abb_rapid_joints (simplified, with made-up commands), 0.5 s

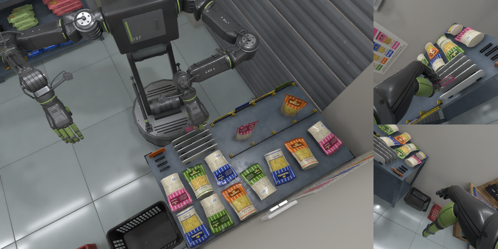R joints 74 93 -58 121 88 -68 19, 402 -380 244, -1 1 -100, 98 19 -1, 96, tips 15 -12 123, 21 106 124, 4 106 125, -13 107 122, -28 104 102. L joints 82 29 -89 110 42 -93 86, 507 86 131, 5 9 -99, -99 -13 -6, 0, tips 15 -40 124, 24 -53 125, 6 -54 125, -10 -40 61, -21 -40 56. Torso joints 464. Base. Camera 919 -42 1170, -38 8 -92, 30 95 -4
T_ROB_R: MoveAbsJ [73.5,92.8,-57.9,120.7,87.7,-68.0,19.1], v10, fine, tool0;
T_ROB_R: g_MoveTo 96.0;
T_ROB_R: Set_thumb [15.0,-12.1,123.1];
T_ROB_R: Set_index [21.1,105.7,124.2];
T_ROB_R: Set_middle [4.0,106.4,125.3];
T_ROB_R: Set_ring [-12.5,106.8,121.6];
T_ROB_R: Set_little [-28.2,104.4,102.2];
T_ROB_L: MoveAbsJ [81.9,29.2,-88.7,110.1,41.6,-92.8,86.0], v10, fine, tool0;
T_ROB_L: g_MoveTo 0.0;
T_ROB_L: Set_thumb [15.0,-39.6,124.5];
T_ROB_L: Set_index [23.8,-52.8,125.2];
T_ROB_L: Set_middle [6.5,-54.5,125.3];
T_ROB_L: Set_ring [-10.0,-40.2,61.4];
T_ROB_L: Set_little [-21.2,-40.1,55.8];
Set_torso [463.6];
Set_base [0.0,0.0,0.0];

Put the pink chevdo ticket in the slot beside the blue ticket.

T_ROB_R: MoveAbsJ [73.8,92.7,-57.6,120.6,87.9,-68.5,19.1], v10, fine, tool0;
T_ROB_R: Set_thumb [14.9,-12.0,123.1];
T_ROB_R: Set_index [21.1,105.6,124.3];
T_ROB_R: Set_middle [3.9,106.3,125.3];
T_ROB_R: Set_ring [-12.6,106.7,121.6];
T_ROB_R: Set_little [-28.2,104.3,102.2];
T_ROB_L: MoveAbsJ [81.7,53.3,-91.8,125.0,39.4,-86.6,79.4], v300, fine, tool0;
T_ROB_L: Set_thumb [15.9,-43.6,123.3];
T_ROB_L: Set_index [23.8,-50.8,125.2];
T_ROB_L: Set_middle [6.5,-52.5,124.3];
T_ROB_L: Set_ring [-10.1,-40.7,60.8];
T_ROB_L: Set_little [-21.2,-40.1,54.8];
Set_torso [460.6];
Set_base [0.0,-0.2,0.0];
